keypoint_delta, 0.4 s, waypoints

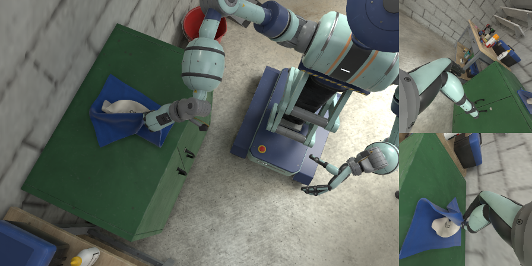R -167 1018 337, -41 78 47, -81 -7 -58, 0, tips 13 37 123, 17 53 124, 6 45 62, -10 43 56. L 381 1132 165, -88 36 32, 26 -19 95, 96, tips 15 12 123, 21 -106 124, 4 -106 125, -13 -107 122. Camera 2058, -1 96 27, 100 1 0

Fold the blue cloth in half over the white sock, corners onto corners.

R505529524530500514525500522t503509497i501494498m500500500r500499501 L500500500500501500500500500
